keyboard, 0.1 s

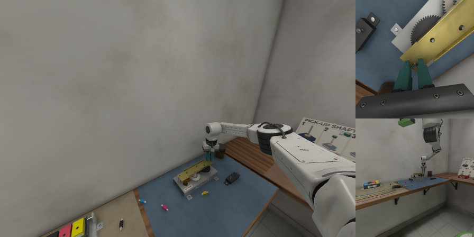R 210 549 640, 0 100 1, -100 0 -1, 17. Base. Camera 1531, 0 37 93, 100 0 0

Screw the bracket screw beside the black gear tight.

> x17
